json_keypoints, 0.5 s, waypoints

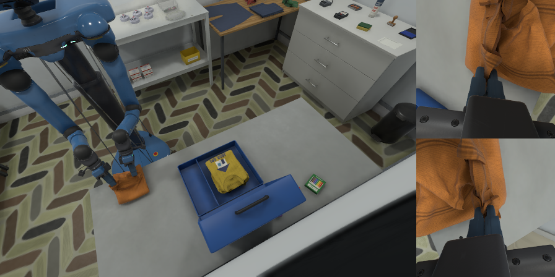R 561 -43 880, 51 16 -84, 85 1 52, 5. L 559 75 880, 52 -15 -84, -85 -1 -53, 7. Base. Camera 1144 329 1823, -53 18 -83, 43 90 -8
{"right": {"points": [499.6, -62.5, 981.3, 550.5, -43.2, 873.7, 572.1, -43.0, 886.8]}, "left": {"points": [496.3, 92.6, 980.5, 547.5, 74.7, 872.6, 570.3, 75.0, 886.8]}, "base": [0.0, 0.0, 0.000]}

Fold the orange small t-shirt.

{"right": {"points": [449.7, -62.1, 933.3, 508.3, -42.7, 829.9, 524.8, -42.6, 841.2]}, "left": {"points": [449.1, 93.3, 933.7, 505.0, 75.3, 828.2, 527.0, 75.6, 843.2]}, "base": [0.1, 0.0, 0.000]}
